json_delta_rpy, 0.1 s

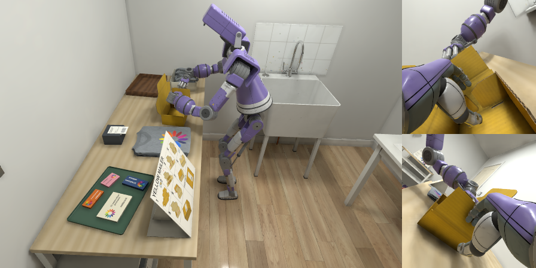R 432 -186 897, 27 60 -75, 7 76 64, 47, tips 15 16 124, 21 78 125, 4 78 125, -12 78 122. L 433 -70 873, -4 -43 -90, 8 90 -43, 60, tips 15 -8 125, 21 -83 125, 4 -83 125, -13 -83 122. Base. Camera 229 1553 1796, 2 -80 -60, -100 -4 3

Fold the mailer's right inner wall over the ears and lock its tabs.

{"left": {"position": {"x": 2.2, "y": 17.8, "z": 1.3}, "rotation": {"roll": 2.2, "pitch": -0.1, "yaw": 0.5}}}
